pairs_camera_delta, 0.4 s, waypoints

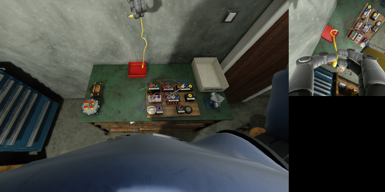R -46 -451 618, -1 46 89, 49 78 -40, 0, tips 0 -11 159, 15 8 160, -15 11 161. Base. Head 0 62. Camera 1739, 0 -47 -89

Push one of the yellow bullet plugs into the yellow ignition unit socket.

position x=+136 y=-45 z=+37 rotation rx=+0.1 ry=+7.5 rz=+14.0 thumb thumb_x=+0 thumb_y=+4 thumb_z=-3 index index_x=+0 index_y=-2 index_z=-1 middle middle_x=+0 middle_y=-4 middle_z=-2 | base forward=+0 left=+0 turn_left=+0.0
